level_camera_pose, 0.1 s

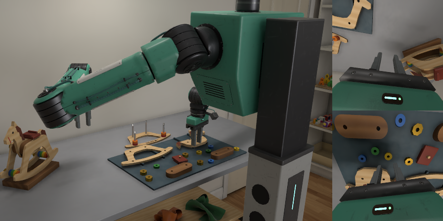R 144 613 1469, -1 100 0, -60 0 -80, 34. L -322 496 1351, 1 100 0, -77 1 -64, 34. Base. Camera 673, 1 31 95, 100 -2 0
R536653617499600500440500420034 L419624588501600500423501436034 B500500500

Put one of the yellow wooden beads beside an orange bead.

R539654613499600500442500419034
